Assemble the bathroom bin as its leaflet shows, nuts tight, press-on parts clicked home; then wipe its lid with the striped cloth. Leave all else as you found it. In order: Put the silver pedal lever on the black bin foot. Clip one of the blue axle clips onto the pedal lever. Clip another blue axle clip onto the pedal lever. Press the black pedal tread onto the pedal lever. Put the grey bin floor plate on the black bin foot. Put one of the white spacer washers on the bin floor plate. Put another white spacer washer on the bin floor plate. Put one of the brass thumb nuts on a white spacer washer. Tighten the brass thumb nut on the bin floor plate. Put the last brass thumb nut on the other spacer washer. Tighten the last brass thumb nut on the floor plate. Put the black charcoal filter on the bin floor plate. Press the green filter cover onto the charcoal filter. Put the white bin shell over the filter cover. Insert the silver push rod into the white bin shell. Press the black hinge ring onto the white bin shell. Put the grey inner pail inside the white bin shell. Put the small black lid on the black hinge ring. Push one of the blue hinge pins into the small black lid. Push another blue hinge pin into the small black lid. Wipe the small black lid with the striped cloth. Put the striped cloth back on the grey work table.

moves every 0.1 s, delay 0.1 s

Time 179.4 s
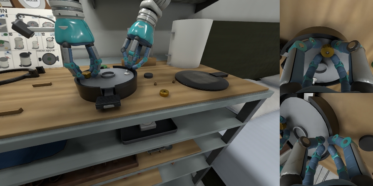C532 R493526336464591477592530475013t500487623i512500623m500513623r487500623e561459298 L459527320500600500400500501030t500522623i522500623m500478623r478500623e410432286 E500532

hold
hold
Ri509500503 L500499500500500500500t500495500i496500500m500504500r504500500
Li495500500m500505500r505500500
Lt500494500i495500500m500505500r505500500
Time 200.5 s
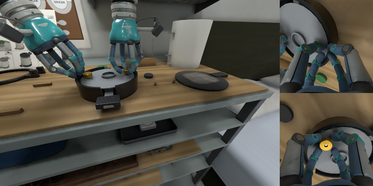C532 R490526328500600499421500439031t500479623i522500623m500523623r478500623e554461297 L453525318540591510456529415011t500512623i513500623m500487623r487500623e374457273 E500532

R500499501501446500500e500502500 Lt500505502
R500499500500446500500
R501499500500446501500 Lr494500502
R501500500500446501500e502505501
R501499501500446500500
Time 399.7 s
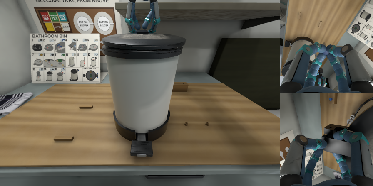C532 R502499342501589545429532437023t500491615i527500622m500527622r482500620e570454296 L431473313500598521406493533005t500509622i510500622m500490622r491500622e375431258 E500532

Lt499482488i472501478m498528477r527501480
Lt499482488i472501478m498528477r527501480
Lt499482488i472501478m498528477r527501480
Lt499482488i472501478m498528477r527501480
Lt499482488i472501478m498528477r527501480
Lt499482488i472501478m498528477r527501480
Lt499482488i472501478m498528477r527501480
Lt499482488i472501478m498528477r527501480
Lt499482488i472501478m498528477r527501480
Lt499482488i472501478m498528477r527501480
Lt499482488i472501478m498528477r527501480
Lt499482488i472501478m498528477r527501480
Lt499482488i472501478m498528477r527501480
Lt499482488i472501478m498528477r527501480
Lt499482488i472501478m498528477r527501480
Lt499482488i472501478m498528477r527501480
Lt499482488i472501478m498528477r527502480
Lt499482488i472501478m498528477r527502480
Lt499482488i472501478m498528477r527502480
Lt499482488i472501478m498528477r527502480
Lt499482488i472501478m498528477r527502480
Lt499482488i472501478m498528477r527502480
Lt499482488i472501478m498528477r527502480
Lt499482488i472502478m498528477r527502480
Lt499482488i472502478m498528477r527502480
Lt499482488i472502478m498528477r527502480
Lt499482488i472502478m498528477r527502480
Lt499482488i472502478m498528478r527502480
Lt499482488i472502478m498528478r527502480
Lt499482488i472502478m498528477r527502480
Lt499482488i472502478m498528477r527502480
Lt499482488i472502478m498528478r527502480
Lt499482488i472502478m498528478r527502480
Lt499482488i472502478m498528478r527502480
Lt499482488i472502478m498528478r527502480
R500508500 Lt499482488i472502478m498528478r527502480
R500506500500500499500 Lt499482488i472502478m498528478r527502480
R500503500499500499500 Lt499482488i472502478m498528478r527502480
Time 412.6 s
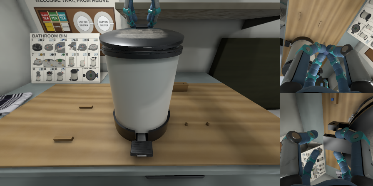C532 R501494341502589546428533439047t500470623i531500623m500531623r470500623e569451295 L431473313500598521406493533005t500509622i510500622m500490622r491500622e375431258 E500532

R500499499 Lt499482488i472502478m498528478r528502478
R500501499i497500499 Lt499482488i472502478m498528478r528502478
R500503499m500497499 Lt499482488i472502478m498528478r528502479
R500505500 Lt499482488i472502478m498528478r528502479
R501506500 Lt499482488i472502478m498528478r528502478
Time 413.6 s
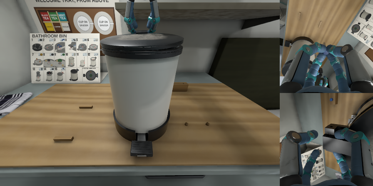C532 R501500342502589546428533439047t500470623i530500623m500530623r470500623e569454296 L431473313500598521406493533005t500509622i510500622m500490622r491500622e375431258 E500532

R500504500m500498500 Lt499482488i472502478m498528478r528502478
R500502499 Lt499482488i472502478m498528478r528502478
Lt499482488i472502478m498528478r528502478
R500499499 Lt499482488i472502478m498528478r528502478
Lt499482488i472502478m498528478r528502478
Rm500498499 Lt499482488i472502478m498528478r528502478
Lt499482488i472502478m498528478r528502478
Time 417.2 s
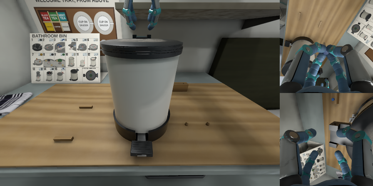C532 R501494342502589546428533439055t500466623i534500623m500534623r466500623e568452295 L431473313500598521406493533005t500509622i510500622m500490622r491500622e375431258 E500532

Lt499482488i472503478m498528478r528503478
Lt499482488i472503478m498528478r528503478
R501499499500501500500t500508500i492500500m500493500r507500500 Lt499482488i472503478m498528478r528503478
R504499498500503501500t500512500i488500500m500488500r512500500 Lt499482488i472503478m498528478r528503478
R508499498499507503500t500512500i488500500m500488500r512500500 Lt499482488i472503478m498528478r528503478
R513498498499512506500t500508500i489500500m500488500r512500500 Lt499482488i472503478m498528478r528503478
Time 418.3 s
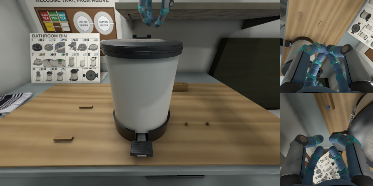C532 R513494341503590543407518469018t500484622i515500622m500515622r485500622e579453295 L431473313500598521406493533005t500509622i510500622m500490622r491500622e375431258 E500532

R519499497499517508500 Lt499482488i472503478m498528478r528503478
R519503499499517508500 Lt499482488i472503478m498528478r528503478
R518511504498517508500i501500500 Lt499482488i472503478m498528478r528503478
R518518507498517508500 Lt499482488i472503478m498528478r528503478
R518524510499517508500 Lt499482488i472503478m498528478r528503478
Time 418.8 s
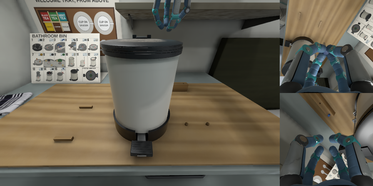C532 R523499342502592540400502501021t500483623i517500623m500517623r483500623e588457294 L431473313500598521406493533005t500509622i510500622m500490622r491500622e375431258 E500532

R518527511499517507500 Lt499482488i472503478m498528478r528503478
R518529512499518507500 Lt499482488i472503478m498528478r528503478
R518528512499518507500 Lt499482488i472503478m498528478r528503478
R518528512499517508500 Lt499482488i472503478m498528478r528503478
R518528512499517508500 Lt499482488i472503478m498528478r528503478
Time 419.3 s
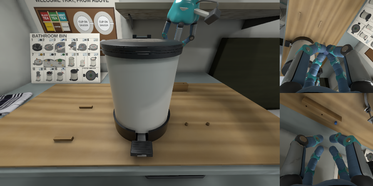C532 R533515349502593537406489533021t500482623i517500623m500517623r483500623e594468293 L431473313500598521406493533005t500509622i510500622m500490622r491500622e375431258 E500532

R517529512499518507500 Lt499482488i472503478m498528478r528503478
R517528512499518506500 Lt499482488i472503478m498528478r528503478
R517528511499517507500e506516497 Lt499482488i472503478m498528478r528503478
R517527511499517507500e505515497 Lt499482488i472503478m498528478r528503478
R516526511499518507500e502515498 Lt499482488i472503478m498528478r528503478
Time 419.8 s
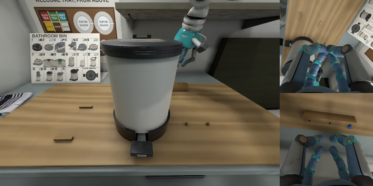C532 R542531355501594534425478562021t500482623i517500623m500517623r483500623e597477292 L431473313500598521406493533005t500509622i510500622m500490622r491500622e375431258 E500532

R512523509499518507500 Lt499482488i472503478m498528478r528503478
R505517507499518506500 Lt499482488i472503478m498528478r528503478
R498511504498518506500 Lt499482488i472503478m498528478r528503478
R493505502498518506500 Lt499482488i472503478m498528478r528503478
R491503501499517506500 Lt499482488i472503478m498528478r528503478
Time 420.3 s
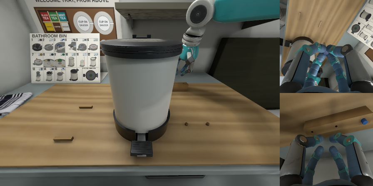C532 R544540359501595531453473584021t500482623i517500623m500517623r483500623e594484292 L431473313500598521406493533005t500509622i510500622m500490622r491500622e375431258 E500532

R490503501499517506500 Lt499482488i472503478m498528478r528503478
R490504501499518506500 Lt499482488i472503478m498528478r528503478
R490503501499518505500 Lt499482488i472503478m498528478r528503478
R490503500498518505500 Lt499482488i472503478m498528478r528503478
R490503500498518506500 Lt499482488i472503478m498528478r528503478
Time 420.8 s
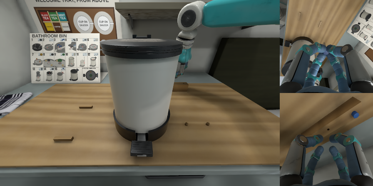C532 R538543360501596528487472595021t500482623i517500623m500517623r483500623e588487293 L431473313500598521406493533005t500509622i510500622m500490622r491500622e375431258 E500532

R490503501499518506500 Lt499482488i472503478m498528478r528503478
R491502501499518505500 Lt499482488i472503478m498528478r528503478
R490503501499518505500 Lt499482488i472503478m498528478r528503478
R490503501499518505500 Lt499482488i472503478m498528478r528503478
R490503500498518505500 Lt499482488i472503478m498528478r528503478
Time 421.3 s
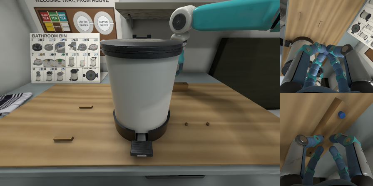C532 R533545361500597526522475594021t500482623i517500623m500517623r483500623e581490294 L431473313500598521406493533005t500509622i510500622m500490622r491500622e375431258 E500532

R491503501498518505500 Lt499482488i472503478m498528478r528503478
R490503501499518505500 Lt499482488i472503478m498528478r528503478
R489503501499519505500e487500501 Lt499482488i472503478m498528478r528503478
R490503501498518504500 Lt499482488i472503478m498528478r528503478
R491503501498517504500 Lt499482488i472503478m498528478r528503478
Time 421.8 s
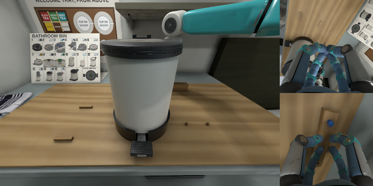C532 R527548362500597523555481581021t500482623i517500623m500517623r483500623e574491295 L431473313500598521406493533005t500509622i510500622m500490622r491500622e375431258 E500532

R492502500499515504500 Lt499482488i472503478m498528478r528503478
R495501500500510503500 Lt499482488i472503478m498528478r528503478
R497500499500505501500 Lt499482488i472503478m498528478r528503478
R499499499500502500500 Lt499482488i472503478m498528478r528503478
R500498499500501500500 Lt499482488i472503478m498528478r528503478
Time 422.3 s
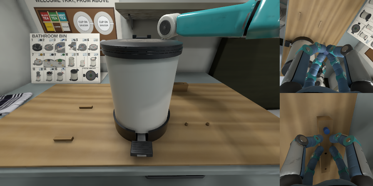C532 R525549362500598522569485571021t500482623i517500623m500517623r483500623e570491295 L431473313500598521406493533005t500509622i510500622m500490622r491500622e375431258 E500532

Lt499482488i472503478m498528478r528503478
Lt499482488i472503478m498528478r528503478
R498500500 Lt499482488i472503478m498528478r528503478
R494502500 Lt499482488i472503478m498528478r528503478
R490504500 Lt499482488i472503478m498528478r528503478
R489508500 Lt499482488i472503478m498528478r528503478
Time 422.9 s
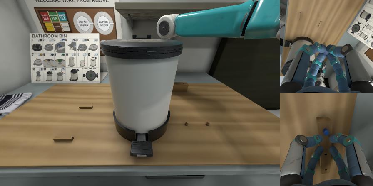C532 R523550363500598521569485570021t500482623i517500623m500517623r483500623e567492295 L431473313500598521406493533005t500509622i510500622m500490622r491500622e375431258 E500532

R492509501 Lt499482488i472503478m498528478r528503478
R496507501 Lt499482488i472503478m498528478r528503478
R499504500 Lt499482488i472503478m498528478r528503478
Lt499482488i472503478m498528478r528503478
Lt499482488i472503478m498528478r528503478
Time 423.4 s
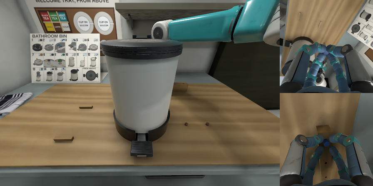C532 R520553363500598522569485571021t500483623i517500623m500517623r484500623e563493294 L431473313500598521406493533005t500509622i510500622m500490622r491500622e375431258 E500532

Rt500502500i496500500m500496500r503500500 Lt499482488i472503478m498528478r528503478
Rt500504500i495500500m500495500r504500500 Lt499482488i472503478m498528478r528503478
R501502500i495500500m500495500 Lt499482488i472503478m498528478r528503478
Rt500503501i494500500m500494500r504500501 Lt499482488i472503478m498528478r528503478
Rt500503501i494500500m500494500r504500501 Lt499482488i472503478m498528478r528503478
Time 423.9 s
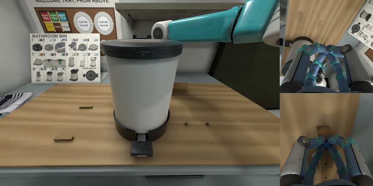C532 R520554363499598521569485571011t500488622i512500624m500512624r488500623e563493294 L431473313500598521406493533005t500509622i510500622m500490622r491500622e375431258 E500532

Rt500503501i496500500m500494500r502500501 Lt499482488i472503478m498528478r528503478
Rt500503498i493500496m500493496r505500497 Lt499482488i472503478m498528478r528503478
Rt500511493i481500487m500481487r517500489 Lt499482488i472503478m498528478r528503478
Rt500518487i471500478m500472478r527500480 Lt499482488i472503478m498528478r528503478
Rt500520486i470500476m500470476r529500477 Lt499482488i472503478m498528478r528503478
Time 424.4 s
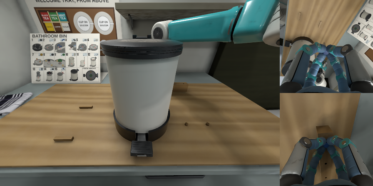C532 R520554363499598521569485571006t500490622i510500623m500509623r490500622e563493294 L431473313500598521406493533005t500509622i510500622m500490622r491500622e375431258 E500532

Rt500519487r528500478 Lt499482488i472503478m498528478r528503478
Lt499482488i472503478m498528478r528503478
Lt499482488i472503478m498528478r528503478
Lt499482488i472503478m498528478r528503478
Lt499482488i472503478m498528478r528503478
Lt499482488i472503478m498528478r528503478
R501498499 L502500500500499498500t499482488i472503478m498528478r528503478
R501496500 L504501502499497496500t499482488i472503478m498528478r528503478
R501492500 L506503504497494493500t499482488i472503478m498528479r528503478
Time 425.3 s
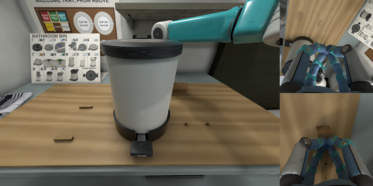C532 R520554363499598521569485571005t500491622i509500623m500509623r491500622e563493294 L432474314502598521405495532005t500509622i510500622m500490622r491500622e375431258 E500532

R500487499 L509505505496491489500t499482488i472503478m498528479r528503478
R500485499 L511507506496489487500t499482488i472503478m498528478r528503478
R500486499 L512508506496489486500t499482488i472503478m498528478r528503478
R500488499 L513508507496489486500t499482488i472503478m498528478r528503478
R500492499500500501500 L512508507496489486500t499482488i472503478m498528479r528503478
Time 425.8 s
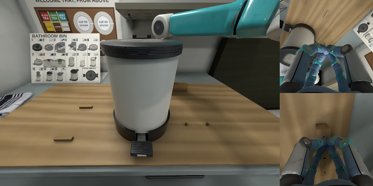C532 R520548363500598522569485570005t500491622i509500623m500509623r491500622e565490295 L437478317520597516402518513005t500509622i510500622m500490622r491500622e374435260 E500532

R500495499500501503500t500516490i474500482m500474481r524500483 L512508507496489486500t499482488i472503478m498528479r529503478
R501497498500501505500 L512508506496488485500t499482488i472503478m498528478r529503478
R501497497499503510500 L512508506496489486500t499482488i472503478m498528478r528503478
R501496497499504515500t500514491i476500484m500477484r522500486 L512508506495489486500t499482488i472503478m498528479r528503478
R502495496499505517500t500513492i478500485m500478485r520500487 L512508507494490486500t499482488i472503478m498528479r529503478
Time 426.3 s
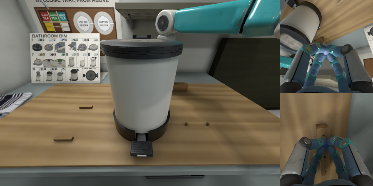C532 R520546363489597521573494568006t500490622i510500623m500509623r491500622e572493294 L444483322541590515410543491005t500509622i510500622m500490622r491500622e373440262 E500532

R502495496499506518500 L512508508492490487500t499482488i472503478m498528478r529503478
R502495496499506519500e527513493 L512508507491491487500t499482488i472503478m498528478r529503478
R502496496499505519500 L513508507490492487500t499482488i472503478m498528479r529503478
R502494495499505519500 L513508507490492487500t499482488i472503478m498528479r529503478
R502491494498505519500 L512508507490492487500t499482488i472503478m498528479r529503478
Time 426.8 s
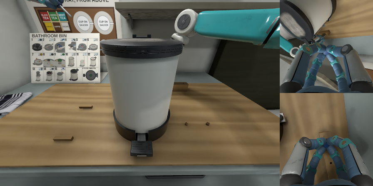C532 R520544361458588521577521560006t500490622i510500623m500509623r490500622e585500290 L452487326560579510427560467005t500509622i510500622m500490622r491500622e373446266 E500532

R504484492497505518500 L512508506489492487500t499482488i472503478m498528478r529503478
R506476489497504518500 L512508506489492487500t499482488i472503478m498528478r529503478
R507469487496503519500 L512508507490492487500t499482488i472503478m498528479r529503478
R508466486495503519500 L512508507490492487500t499482488i472503478m498528479r529503478
R507467486495503518500t500514491i477500484m500477484r522500485 L512509506489493487500t499482488i472503478m498528478r529503477
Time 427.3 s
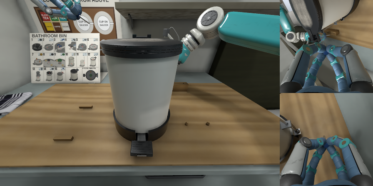C532 R522532356432570521569551552006t500490622i510500623m500509623r490500622e597506283 L459492330577564506449566445005t500509622i510500622m500490622r491500622e374454270 E500532

R505470486495502518500t500515490i475500483m500476482r523500484 L512508507488494487500t499482488i472503478m498528478r529503477
R503475488494501518500t500516489i474500481m500474481r524500482 L513508507487495488500t499482488i472503478m498528479r529503478
R502479489493500518500t500517489i473500480m500473480r526500481 L513508507487496489500t499482488i472503478m498528479r529503478
R501481489492500518500t500518488i472500479m500472479r527500480 L512509507486497489500t499482488i472503478m498528478r529503477
R501481489492499519500t500516490i474500481m500474481r524500483e502511491 L512509507486498488500t499482488i472503478m498528478r529503477
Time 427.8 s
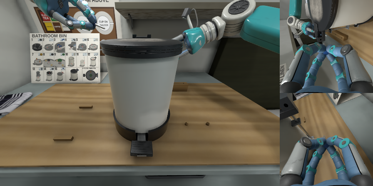C532 R524518349413546516549576542005t500490622i509500623m500509623r491500622e602513278 L466497335589546501470560425005t500509622i510500622m500490622r491500622e378465276 E500532

R501482489493499519500t500513492i478499485m500478485r520499487 L513509507486498488500t499482488i472503478m498528478r529503477
R501483490493500518500i478499486 L513508507486497489500t499482488i472503478m498528479r529503478
R500482490493500517500 L513508507485497489500t499482488i472503478m498528479r529503478
R500483490493500516500r520499487 L512508507485498488500t499482488i472503478m498528478r529503477
R500487492495500513500 L512508506486498489500t499482488i472503478m498528478r529503477
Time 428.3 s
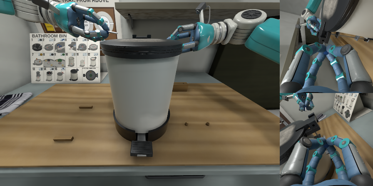C532 R524508344402517511520593530006t500490622i510500623m500509623r490500622e601520273 L473502339597525496485541410005t500509622i510500622m500490622r491500622e384478281 E500532

R500492495497500508500 L511508506488498490500t499482488i472503478m498528478r529503477
R500495497499499504500 L508505504491498492500t499482488i472503478m498528478r529503477
R500498498 L505503502494499495500t499482488i472503478m498528478r529503477
R500498498500500500500 L503501501497499498500t499482488i472503478m498528478r529503477
Lt499482488i472503478m498528478r529503477
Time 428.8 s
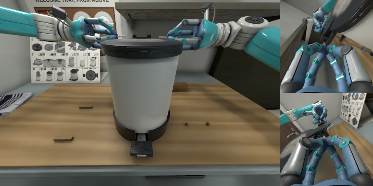C532 R524505342401507510509596526006t500490622i510500623m500509623r490500622e600522271 L478506342599509495493526404005t500509622i510500622m500490622r491500622e389485283 E500532

Lt499482488i472503478m498528478r529503477
L500498498500500500500t499482488i472503478m498528478r529503477
Lt499482488i472503478m498528478r529503477
R499499499 Lt499482488i472503478m498528478r529503477
R497499499 L502499499t499482488i472503478m498528478r529503477
R494499499 L504499499500501501500t499482488i472503478m498528478r529503477
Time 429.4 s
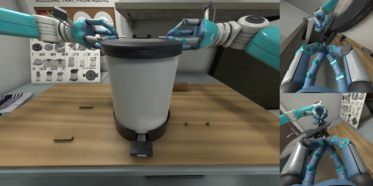C532 R524505342401507510510596526006t500490622i510500623m500509623r490500622e600522271 L478506342599509496494525404005t500509622i510500622m500490622r491500622e389485283 E500532

R492499499500500499500 L506499499500501502500t499482488i472503478m498528478r529503477
R491500499 L507500499t499482488i472503478m498528478r529503477
R491500498 L506500499500500501500i472503478m498528478r529503477
R493499498 L504499499500500501500i472503478m498528478r529503477
R495498499 L503499499500500501500i472503478m498528478r529503477
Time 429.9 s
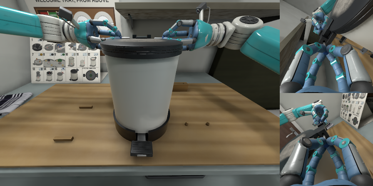C532 R519506342401508510510596526006t500490622i510500623m500509623r490500622e598522272 L481506342599512495492525404005t500509622i510500622m500490622r491500622e391484285 E500532

Li472503478m498528478r529503477
Li472503478m498528478r529503477
Li472503478m498528478r529503477
Li472503478m498528478r529503477
Ri478499486m499479486r520499487 Li472503478m498528478r529503477
R500499499500500499500i478499486r520499487 Li472503478m498528478r529503477
Ri478499486r520499487 L501498499i472503478m498528478r529503477
R499498498i478499486r520499487 Li472503478m498528478r529503477
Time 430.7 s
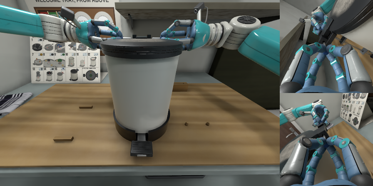C532 R518506342401509510511596526006t500490622i510500623m500509623r490500622e598522272 L481506342599512495492525404005t500509622i510500622m500490622r491500622e391484285 E500532

Ri478499486r520499487 Li472503478m498528478r529503477
R498498499i478499486r520499487 L501499499i472503478m498528478r529503477
R498499499i478499486r520499487 L502499499i472503478m498528478r529503477
R496499499i478499486r520499487 L504499499i472503478m498528478r529503477
R495499499i478499486r520499487 L506498499i472503478m498528478r529503477
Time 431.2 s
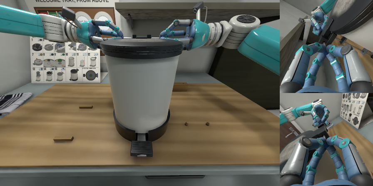C532 R518506342401509510511596526006t500490622i510500623m500509623r490500622e597522273 L482507342599512495492525404005t500509622i510500622m500490622r491500622e392484285 E500532

R493498499i478499486r520499487 L507498498i472503478m498528478r529503477
R491498499i478499486r520499487 L508499498i472503478m498528478r529503477
R490498499i478499486r520499487 L510499499i472503478m498528478r529503477
R490499499i478499485r520499487 L510498499i472503478m498528478r529503477
R491499499i478499485r520499487 L509498499i472503478m498528478r529503477
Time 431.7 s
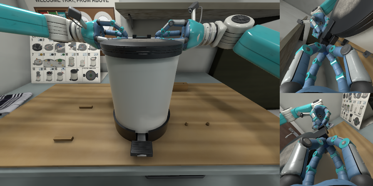C532 R513506342401509510511596526006t500490622i510500623m500509623r490500622e595522274 L487506342599512495492525404005t500509622i510500622m500490622r491500622e394485287 E500532

R492499499i478499486r520499487 L507499499i472503478m498528478r529503477
R495499499i478498486r520498487 L505499499i472503478m498528478r529503477
R497498500i478498486r520498487 Li472503478m498528478r529503477
Rt500514491i477498484m499477484r521498486 Li472503478m498527478r529503477
Rt500516489i474499481m499475481r524499483 L502499499i472503478m498528478r529503477
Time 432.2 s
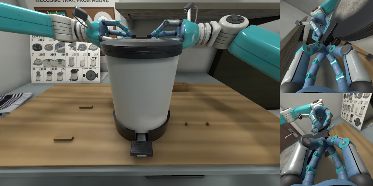C532 R510506342401509510511596526006t500490622i510500623m500509623r490500622e594522274 L489506342599512495492525404005t500509622i510500622m500490622r491500622e396485287 E500532

Rt500518487i472499478m499472478r527499480 Li472503478m498527479r529503478
Rt500519487i471499477m499471477r528499479 Li472503478m498527479r529503478
Rt500515490i476499483m499476483r523499484 L502499498499501500500t500485491i477502484m499523484r524502483
Rt500506497i490499495m500490495r510499495 Lt500494497i490501495m499510495r510501495
Rt500499500i501500500m500501500r499500500 Lt500501500i501500500m500499500r499500500
